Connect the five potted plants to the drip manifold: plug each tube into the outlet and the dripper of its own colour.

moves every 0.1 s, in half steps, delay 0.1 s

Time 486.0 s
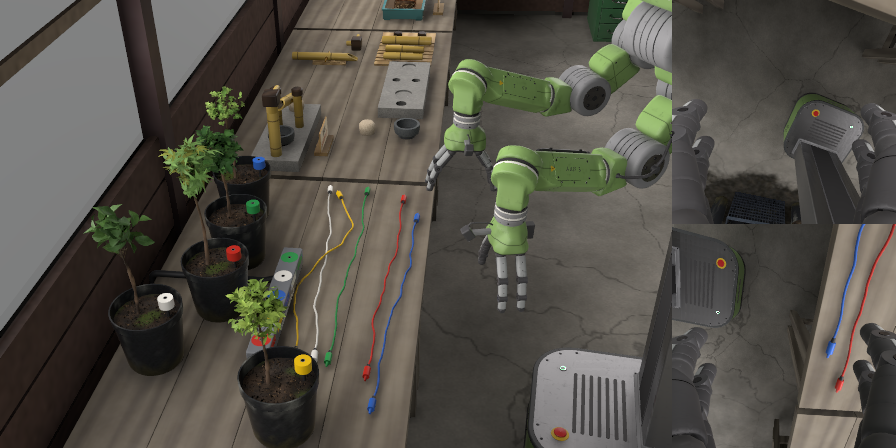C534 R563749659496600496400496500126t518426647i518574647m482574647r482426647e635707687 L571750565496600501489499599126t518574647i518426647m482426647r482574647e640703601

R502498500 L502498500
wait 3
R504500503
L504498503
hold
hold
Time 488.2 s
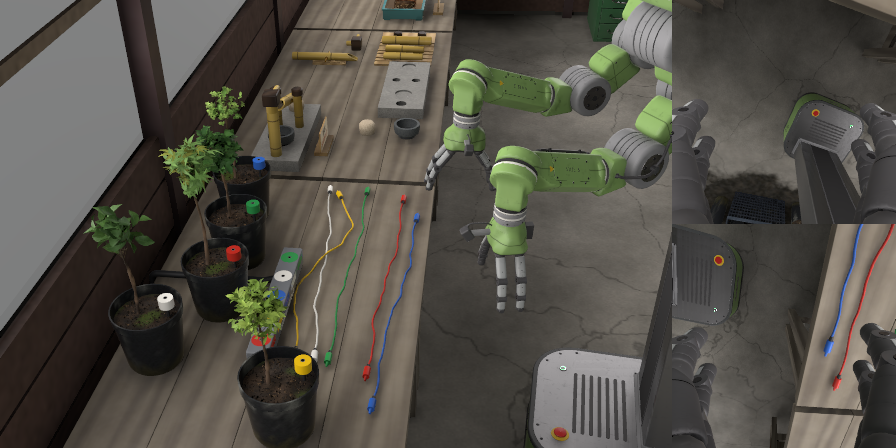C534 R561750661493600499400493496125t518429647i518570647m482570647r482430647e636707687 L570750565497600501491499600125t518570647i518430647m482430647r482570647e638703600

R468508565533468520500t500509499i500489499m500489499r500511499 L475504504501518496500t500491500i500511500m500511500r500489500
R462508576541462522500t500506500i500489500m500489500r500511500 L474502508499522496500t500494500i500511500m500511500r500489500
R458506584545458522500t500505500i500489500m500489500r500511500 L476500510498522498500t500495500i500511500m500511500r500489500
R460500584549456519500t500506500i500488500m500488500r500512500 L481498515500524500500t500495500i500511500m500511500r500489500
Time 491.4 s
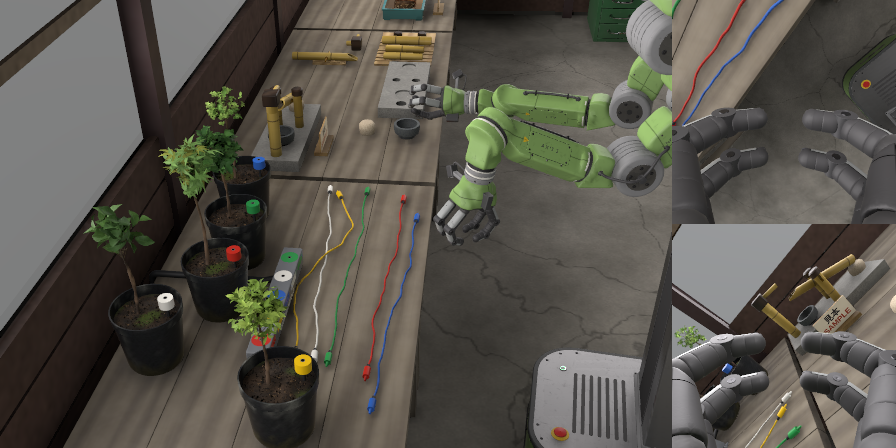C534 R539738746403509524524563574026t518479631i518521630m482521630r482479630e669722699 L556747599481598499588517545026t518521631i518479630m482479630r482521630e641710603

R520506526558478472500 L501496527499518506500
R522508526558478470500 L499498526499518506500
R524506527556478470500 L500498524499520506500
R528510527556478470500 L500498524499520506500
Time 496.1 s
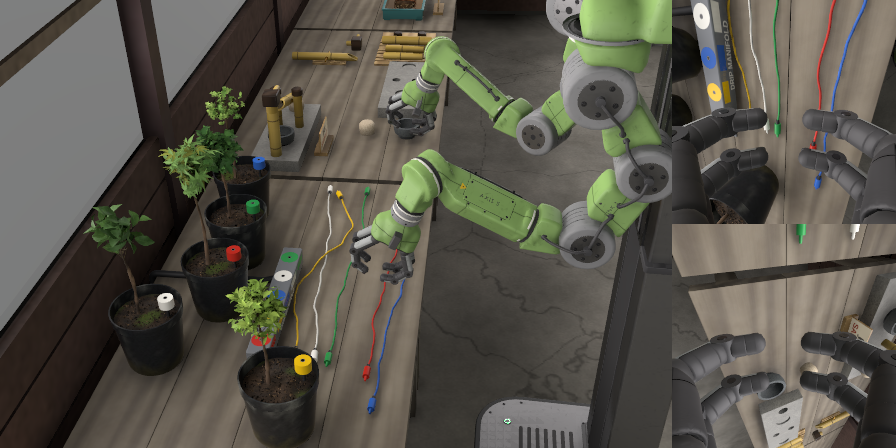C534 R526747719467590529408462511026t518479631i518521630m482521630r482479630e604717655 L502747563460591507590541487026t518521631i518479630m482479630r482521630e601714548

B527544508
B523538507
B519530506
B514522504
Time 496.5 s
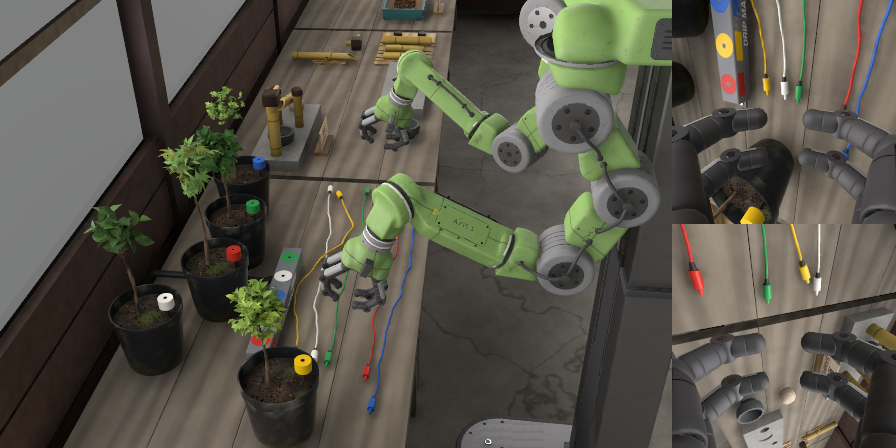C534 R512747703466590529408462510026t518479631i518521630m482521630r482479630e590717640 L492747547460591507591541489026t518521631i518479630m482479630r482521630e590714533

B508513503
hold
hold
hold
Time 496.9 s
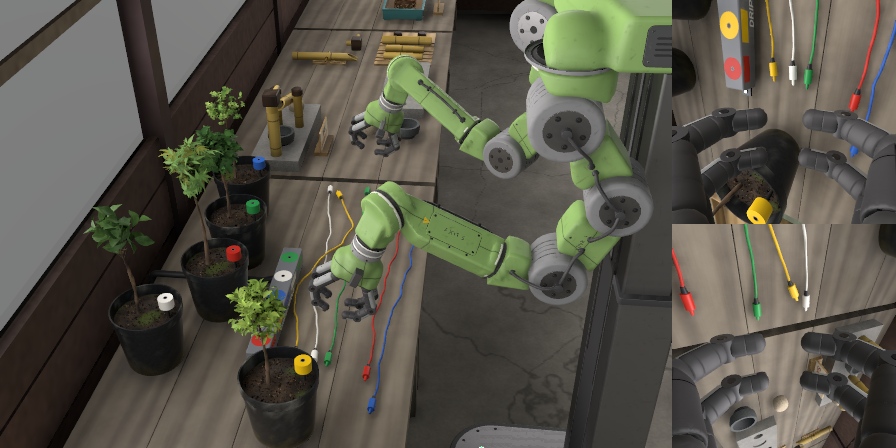C534 R510747701466590529408462509026t518479631i518521630m482521630r482479630e587717637 L490747545460591506591541489026t518521631i518479630m482479630r482521630e588714530

hold
hold
hold
hold
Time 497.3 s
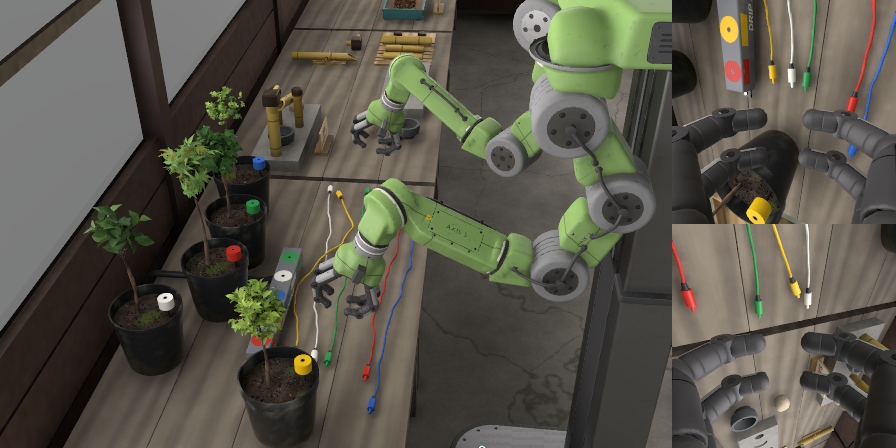C534 R511747702466590528408462509026t518479631i518521630m482521630r482479630e587717637 L490747546460591506591541489026t518521631i518479630m482479630r482521630e587714530

hold
hold
hold
E499500
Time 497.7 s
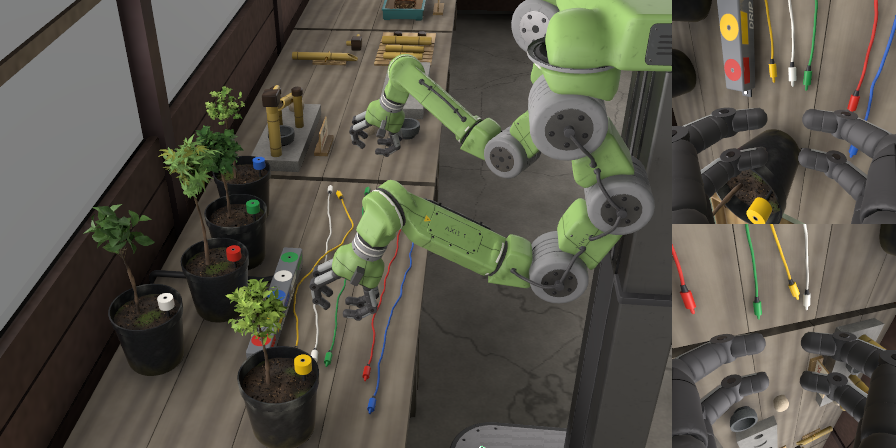C534 R511747702466590528408462509026t518479631i518521630m482521630r482479630e587717637 L490747545460591506591541489026t518521631i518479630m482479630r482521630e588714530

E486501
E459501
E430502
E412503
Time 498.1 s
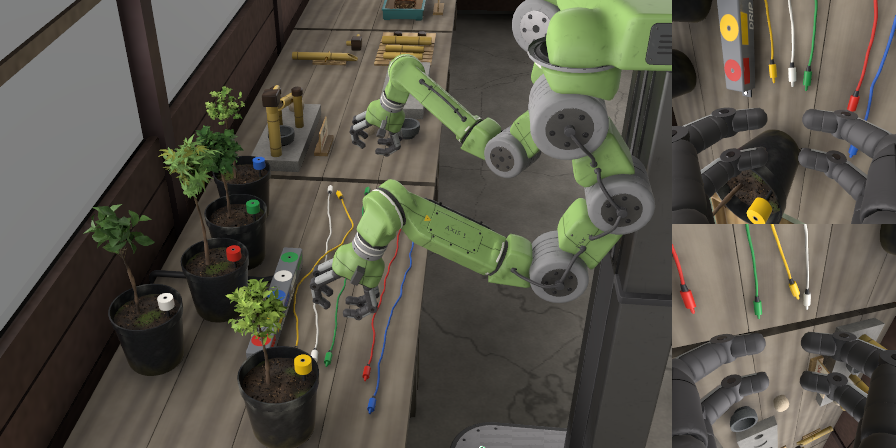C534 R511747702466590528408462509026t518479631i518521630m482521630r482479630e587717637 L490747546460591506591541489026t518521631i518479630m482479630r482521630e587714530

E415503
E440502
hold
hold
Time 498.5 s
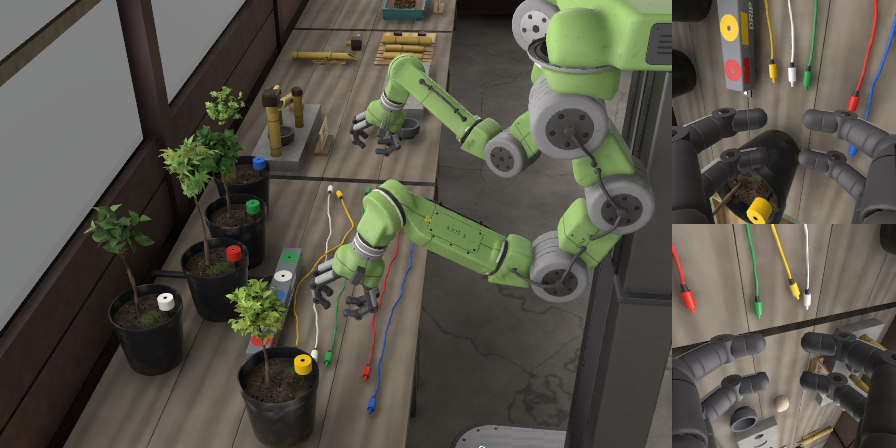C534 R511747702466590528408462509026t518479631i518521630m482521630r482479630e587717637 L490747546460591506591541489026t518521631i518479630m482479630r482521630e588714530

hold
hold
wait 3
R502506500e500508500 L502506500e500508500
R502520498e500522500 L502522500e500522500
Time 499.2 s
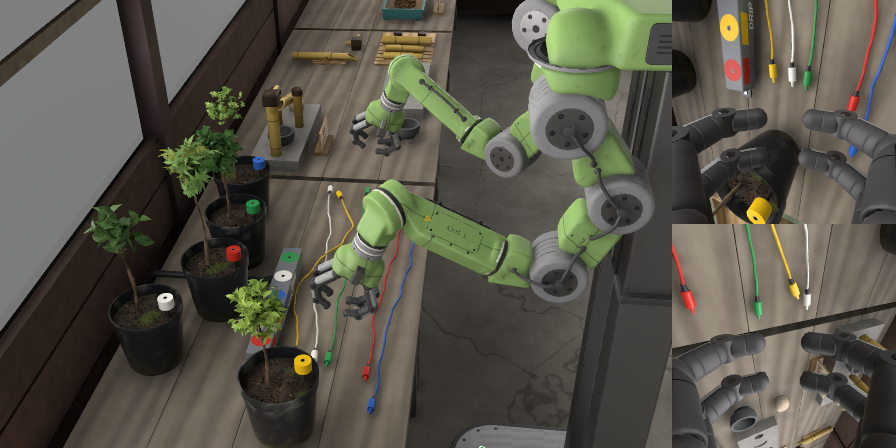C534 R511747702466590528408462509026t518479631i518521630m482521630r482479630e587718637 L490747546460591506591541489026t518521631i518479630m482479630r482521630e588715530

R502538498e500538500 L502538498e500538500
R502550500e502546500 L502550498e502546500
R502556500e502548498 L502554500e502548500
R502550500e502548500 L502552500e502548500
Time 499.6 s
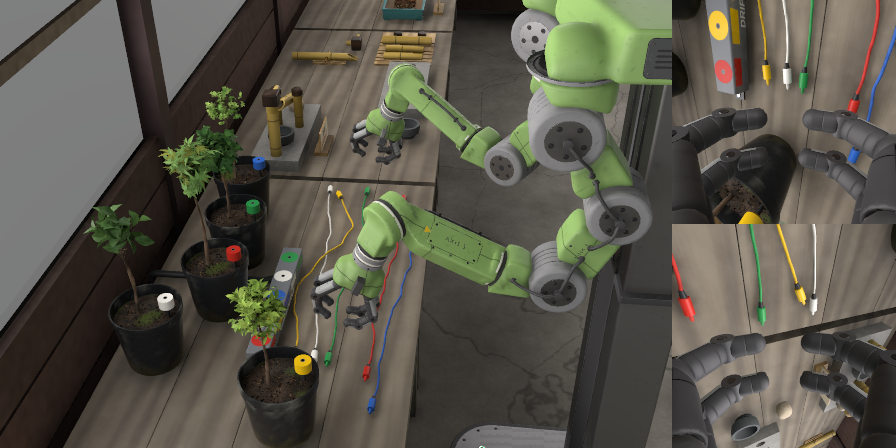C534 R511756702466590528408462509026t518479631i518521630m482521630r482479630e587726637 L490756545460591506591541489026t518521631i518479630m482479630r482521630e588724530

R502544498e500546500 L502546498e500546500
R502542500e500546500 L502544498e500546500
R502542500e500546500 L502542500e500546500
R502536500e498544502 L502536500e498544500
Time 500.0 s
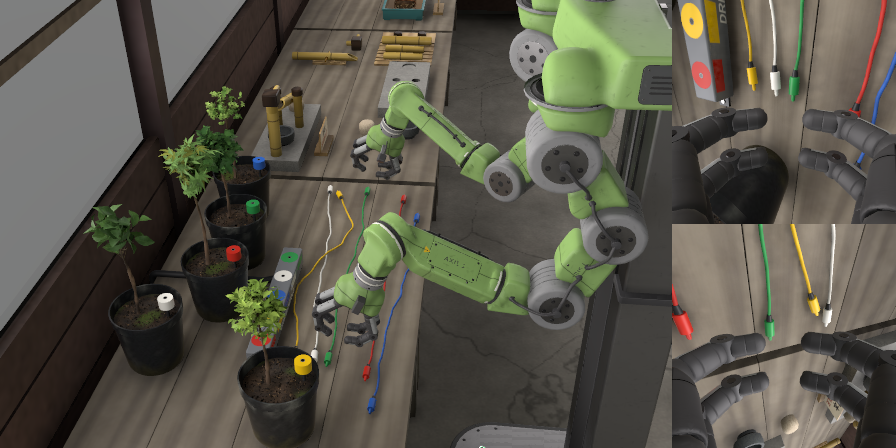C534 R511766702466590528408462509026t518479631i518521630m482521630r482479630e587736637 L490766545460591506591541489026t518521631i518479630m482479630r482521630e588733530

R502522498e496536503 L502524500e496536501
hold
hold
R502500500 L502498498
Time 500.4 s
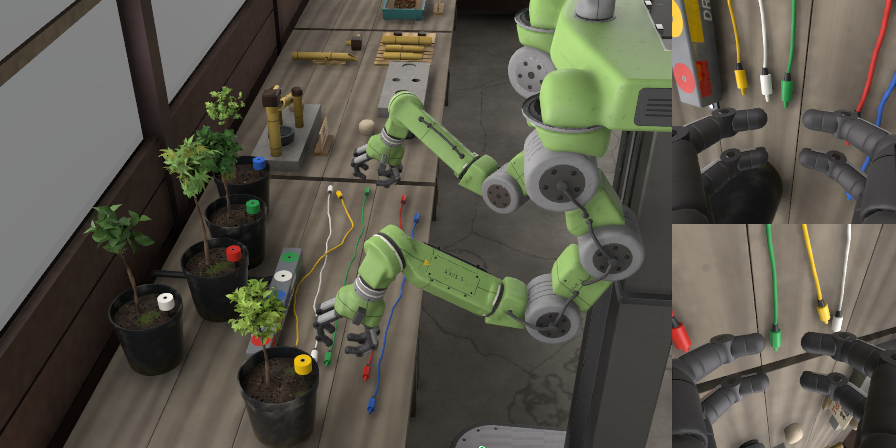C534 R511770702466590529408462509026t518479631i518521630m482521630r482479630e587741637 L490770546460591506591541489026t518521631i518479630m482479630r482521630e588738530

hold
hold
R498506500495500495500 L498508516499500494500
R494514503490500489500 L493514537498500488500
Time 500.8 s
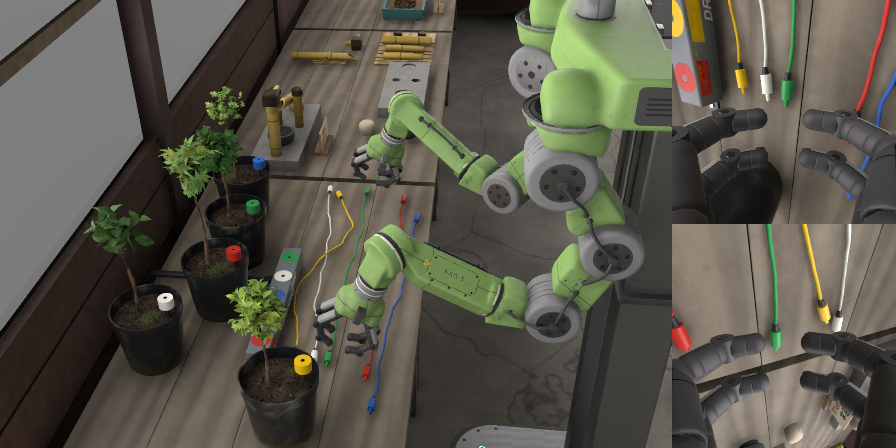C534 R511771702467590527407464510026t518479631i518521630m482521630r482479630e586740638 L490770547461592506591539489026t518521631i518479630m482479630r482521630e586738530

R489520506486500484500 L489522552497502480500
R487526508483500478500 L486528559496502474500
R487534508478500473500 L487536561495502468500
R487538508475498469500 L488538556495504464500
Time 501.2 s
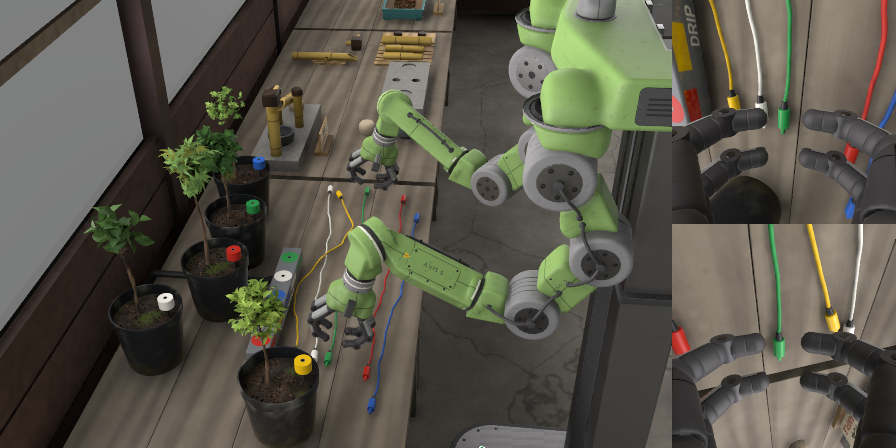C534 R509775703479596518404476513026t518479631i518521630m482521630r482479630e577737645 L488775557475597504596526487026t518521631i518479630m482479630r482521630e573736534

R491536505473498470500 L492538540494504462500
R494530503478500473500 L493532523495502468500
R500528500486500484500 L499528508497502480500
R502524498495500495500 L502524500
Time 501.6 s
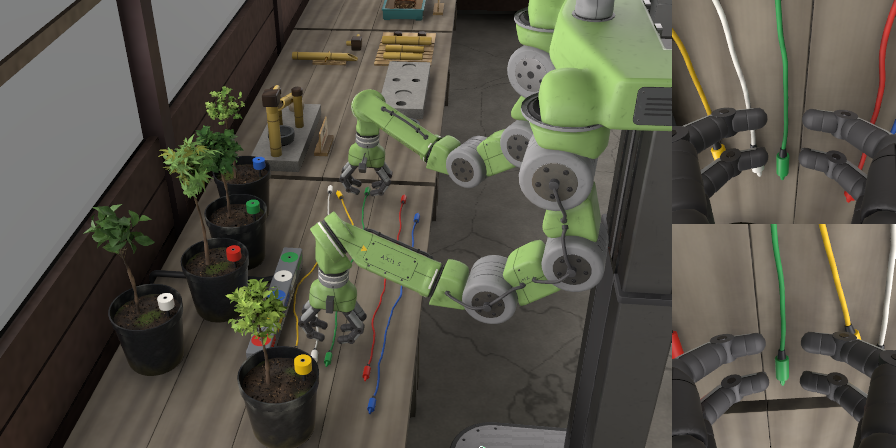C534 R507784704500600500401500514026t518479631i518521630m482521630r482479630e566731654 L487784564500600500599500485026t518521631i518479630m482479630r482521630e559732539

R506516497 L503518495
R503510495 L503512493
R502504498 L500506484
L496502472
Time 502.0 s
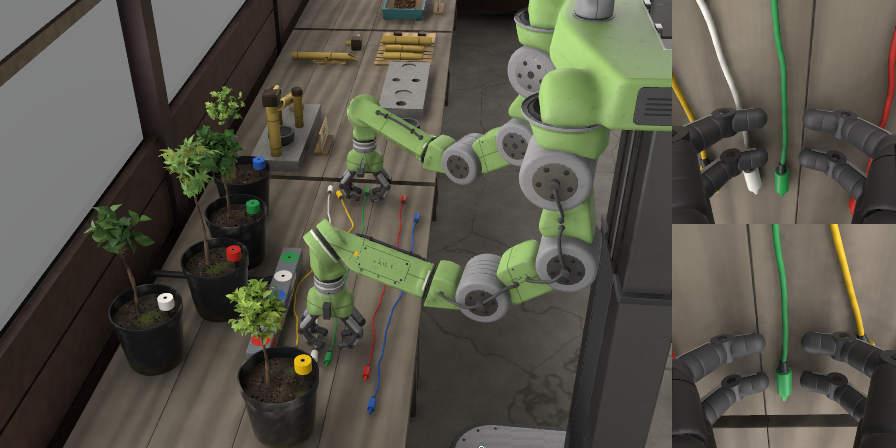C534 R507787703500600500401500514026t518479631i518521630m482521630r482479630e566731654 L487787564500600500599500484026t518521631i518479630m482479630r482521630e560733538

L495500464
L497500464
L498500476
Lm500499501
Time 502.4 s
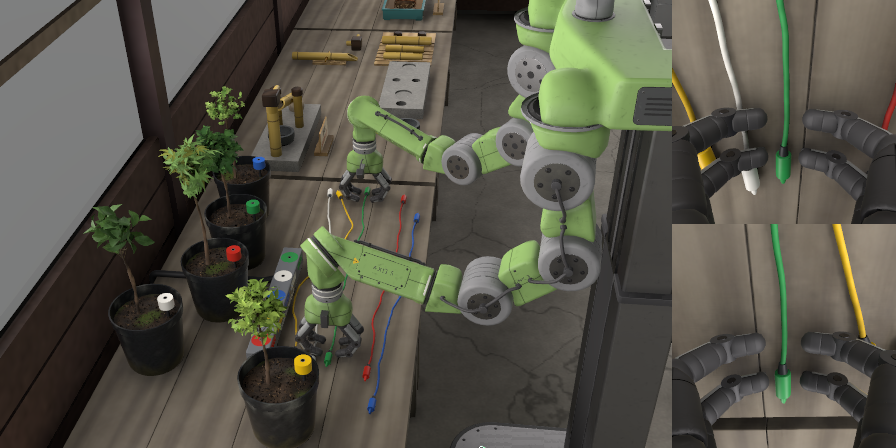C534 R507787704500600500401500514026t518479631i518521630m482521630r482479630e566731654 L486787557500600500599500484026t518521631i518479630m482479630r482521630e560733537

hold
hold
hold
hold
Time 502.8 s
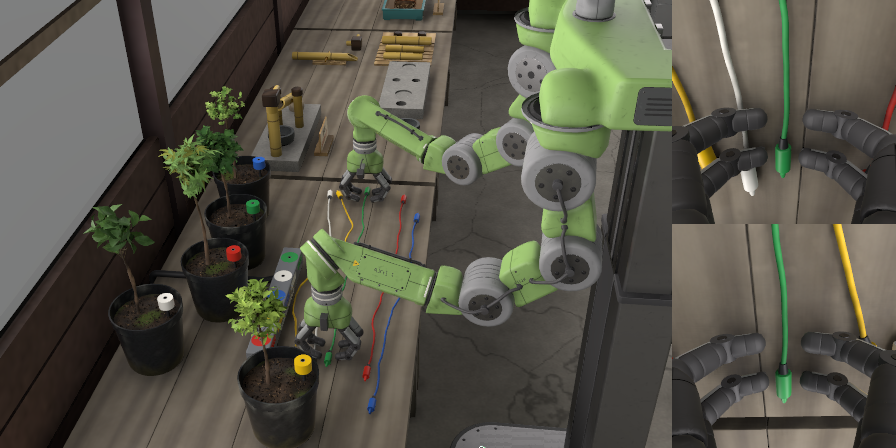C534 R507787704500600500401500514026t518479631i518521630m482521630r482479630e566731654 L486787557500600500599500484026t518521631i518479630m482479631r482521630e560733537

hold
hold
hold
R502500498 L502500498
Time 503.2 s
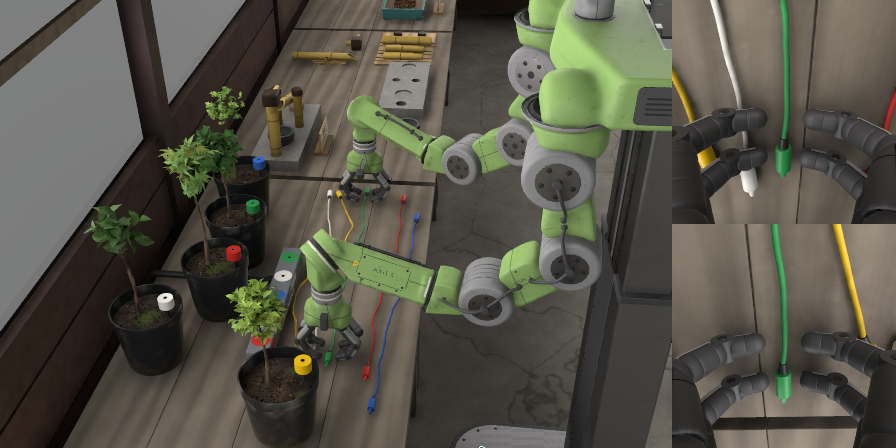C534 R507787704500600500401500514026t518479631i518521630m482521630r482479630e566731654 L486787557500600500599500484026t518521631i518479630m482479631r482521630e560733537

R502504498 L502502498
R502506498 L502504498
R502506500
R502506498
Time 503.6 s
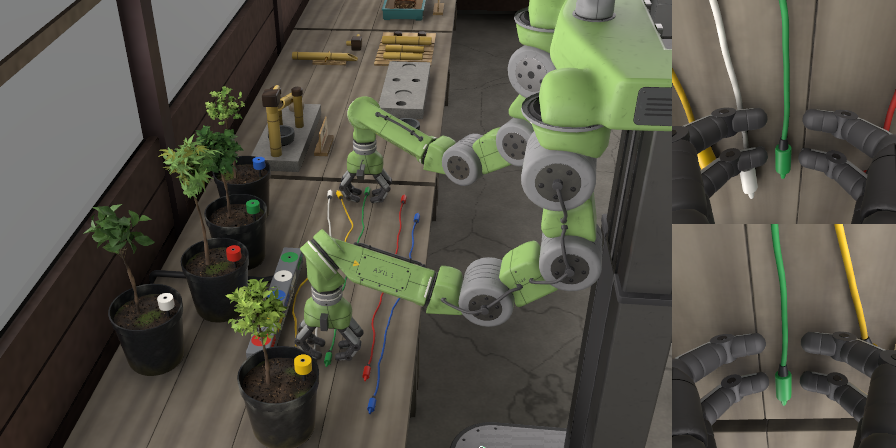C534 R507788704500600500401500514026t518479630i518521630m482521630r482479630e566732654 L486787557500600500599500484026t518521631i518479630m482479631r482521630e560733537

L502502500
L502504500m500500499
R502506498
Ri500501501m500501501r500499501
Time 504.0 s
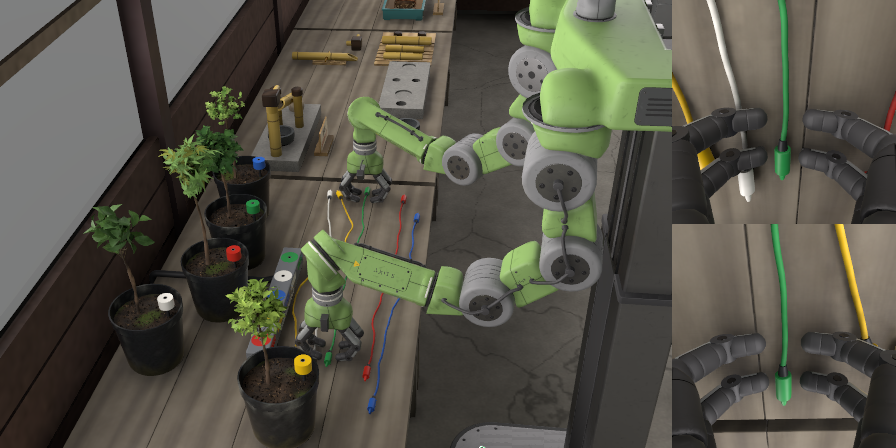C534 R507788704500600500401500514026t518479630i518521630m482521630r482479630e566732654 L486788557500600500599500484026t518521631i518479630m482478630r482521630e560733537

L500502498
L500504498
Rt500500501
Lm500501501
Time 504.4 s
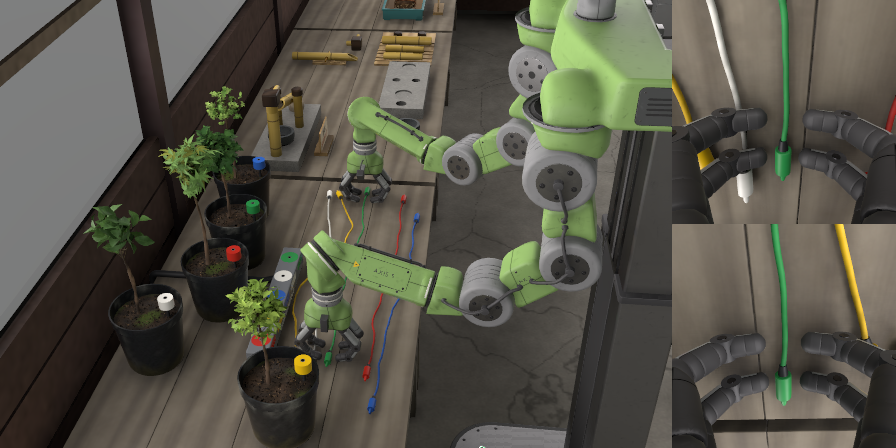C534 R507788704500600500401500514026t518479630i518521630m482521630r482479630e566732654 L486788557500600500599500484026t518521630i518479630m482479630r482521630e560733537

hold
Lr500501501
Ri500501502r500499502 Lm500500501
Rt500501501i500500501m500500501r500500501 Lt500499501i500501501m500501501r500500501
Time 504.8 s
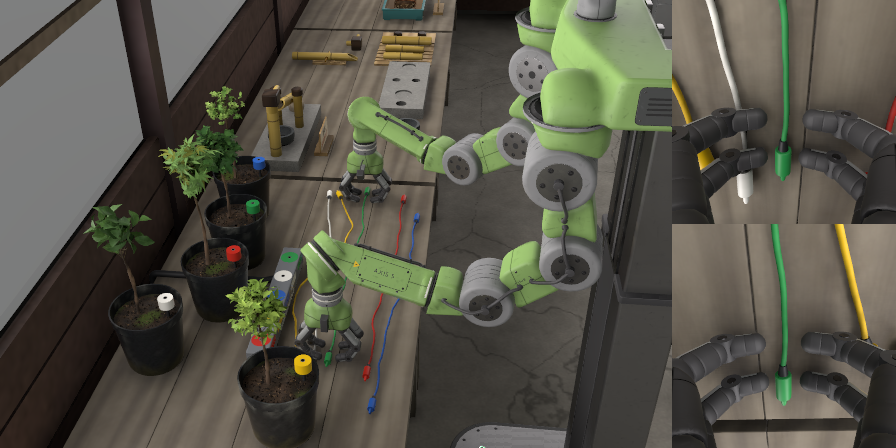C534 R507788704500600500401500514026t518479630i518521630m482521630r482479630e566732654 L486788557500600500599500484026t518521630i518479630m482479630r482521630e560733537

Rt500505501i500496501m500496501r500504501 L502502500500498498500t500495500i500504500m500505500r500496500
R501504494500502500500t500505500i500495500m500495500r500505500 L502502500500496498500i500505500r500495500
Rm500495500 Lt500496500i500505500m500505500r500495500
Rt500503500i500495500m500495500r500505500 Lt500497500i500505500m500505500r500495500
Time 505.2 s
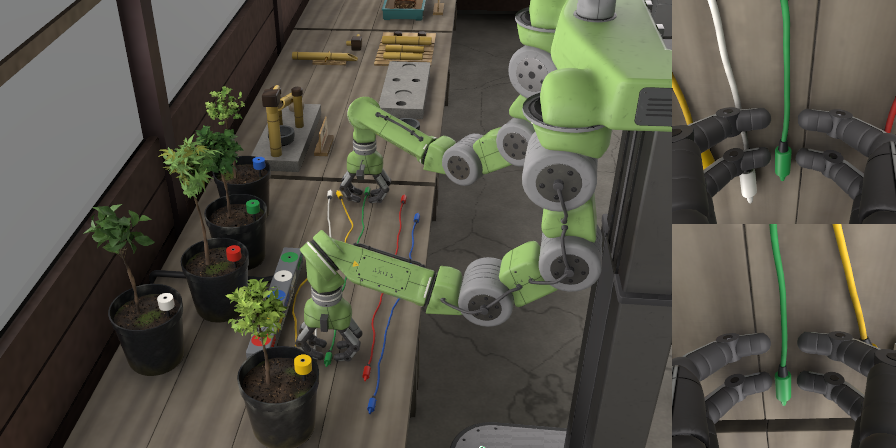C534 R507788703500600500401500515017t518484630i518517630m482517630r482483630e566732654 L486788557500600500599500486017t518517630i518483630m482482630r482517630e560733537

Ri500495500m500495500r500505500 Li500505500m500505500r500495500
Rm500495500 Lt500497500i500505500m500505500r500495500
Rt500503500i500495500m500495500r500505500 Lt500497500i500505500m500505500r500495500
Rt500503500i500495500m500501500r500499500 Lt500496500i500505500m500499500r500501500
